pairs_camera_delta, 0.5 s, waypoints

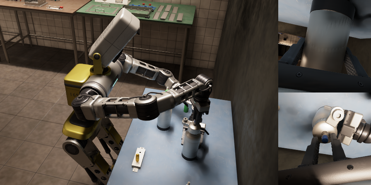R 269 128 1230, -3 82 57, -19 -57 80, 24. L 265 265 1329, -26 84 -48, 96 18 -21, 76. Base. Camera 1050, 3 -82 -57

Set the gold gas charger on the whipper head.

R: position x=-77 y=+20 z=-7 rotation rx=+0.0 ry=-0.4 rz=-0.1 grip=+7 | L: position x=+0 y=+0 z=+1 rotation rx=+0.3 ry=+0.2 rz=+0.1 grip=-10 | base forward=+0 left=+0 turn_left=+0.0
